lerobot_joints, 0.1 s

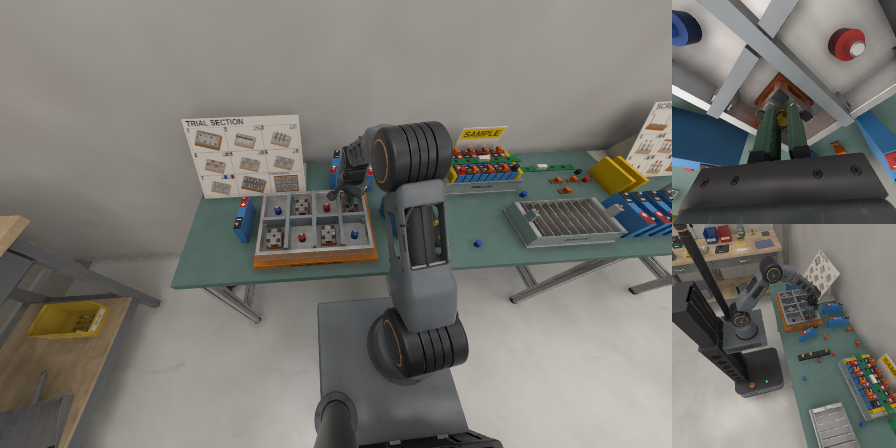R joints -7 38 96 0 46 -134, 543 56 92, 0 0 -100, 64 77 0, 12. Torso joints 522. Base. Head -5 56. Camera 11 160 718, 56 -5 -83, -9 -100 0
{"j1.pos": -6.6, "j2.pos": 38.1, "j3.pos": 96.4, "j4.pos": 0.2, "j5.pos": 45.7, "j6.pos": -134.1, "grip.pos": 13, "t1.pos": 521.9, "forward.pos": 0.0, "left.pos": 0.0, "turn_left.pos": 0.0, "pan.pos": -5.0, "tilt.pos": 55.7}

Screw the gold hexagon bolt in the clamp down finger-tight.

{"j1.pos": -6.6, "j2.pos": 38.1, "j3.pos": 96.4, "j4.pos": 0.2, "j5.pos": 45.7, "j6.pos": -133.1, "grip.pos": 0, "t1.pos": 521.8, "forward.pos": 0.0, "left.pos": 0.0, "turn_left.pos": 0.0, "pan.pos": -5.1, "tilt.pos": 55.6}
